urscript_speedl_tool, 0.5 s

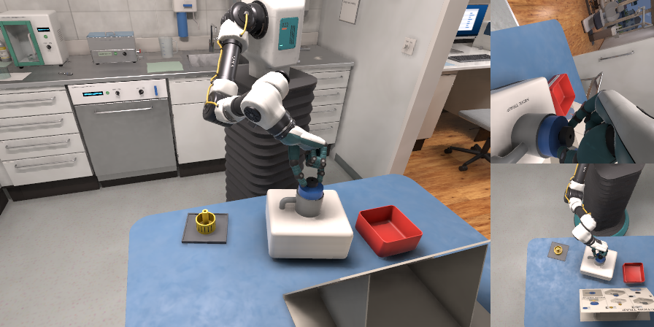R 170 430 589, 20 85 -49, 92 0 39, 17, tips 16 25 124, 16 69 125, 7 45 63, -10 43 56, -22 42 51. Base. Camera 623, 1 55 84, 100 -2 0

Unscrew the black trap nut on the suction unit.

speedl(in_tool([-0.005, 0.004, 0.004, 0.82, 0.47, 1.84]), a=5)
rq_move(203)
set_thumb([-0.002, -0.001, 0.000])
set_index([-0.002, 0.002, 0.000])
set_middle([0.000, -0.003, 0.020])
set_ring([0.001, -0.006, 0.010])
set_little([0.002, -0.005, 0.011])
set_base([0.000, 0.000, 0.000])
